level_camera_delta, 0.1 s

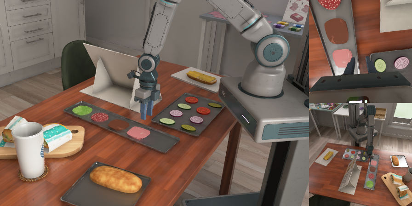R 4 663 1209, 0 100 -1, 55 0 84, 33. Base. Camera 717, 2 45 89, 100 -5 0

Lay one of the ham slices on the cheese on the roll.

R463506466500499500500 B500500500
